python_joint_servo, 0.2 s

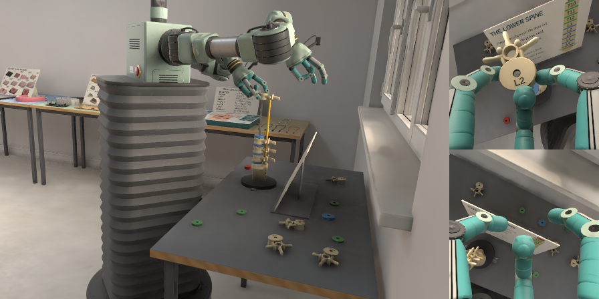R joints 96 76 -75 133 112 -124 -127, 446 -419 434, 51 -28 -81, -70 -69 -20, 47, tips 0 -31 137, 37 22 147, 18 -11 95. L joints 75 2 -79 126 76 -105 -159, 384 -183 354, 41 -58 -70, -67 -72 19, 35, tips 0 24 137, 25 -21 148, 18 11 95. Torso joints 447. Base. Camera -434 -1434 523, 46 85 -25, 89 -46 5
right.servo_j([1.670, 1.323, -1.304, 2.314, 1.959, -2.173, -2.212])
right.gripper.move(0.047)
right.move_thumb(0.000, -0.031, 0.137)
right.move_index(0.037, 0.022, 0.147)
right.move_middle(0.018, -0.011, 0.095)
left.servo_j([1.307, 0.031, -1.373, 2.194, 1.322, -1.838, -2.782])
left.gripper.move(0.035)
left.move_thumb(0.000, 0.024, 0.137)
left.move_index(0.025, -0.021, 0.148)
left.move_middle(0.018, 0.011, 0.095)
torso.move(0.447)
base.move(0.000, 0.000, 0.000)

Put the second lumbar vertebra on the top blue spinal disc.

right.gripper.move(0.048)
right.move_index(0.037, 0.021, 0.146)
left.servo_j([1.228, 0.043, -1.410, 2.184, 1.227, -1.812, -2.826])
left.gripper.move(0.020)
left.move_thumb(0.000, 0.017, 0.133)
left.move_index(0.017, -0.010, 0.145)
left.move_middle(0.017, 0.011, 0.095)
